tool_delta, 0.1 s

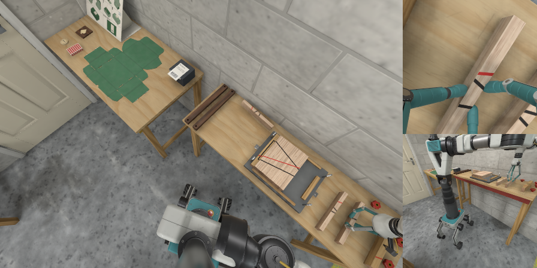R 667 925 -61, 0 100 0, -74 0 67, 25, tips 0 -10 198, 18 15 199, -18 15 199. Base. Head 20 69. Camera 1785, -1 93 37, 100 1 0

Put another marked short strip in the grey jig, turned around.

R500500500500500500484t500528488i488473492m514472492 B500500500
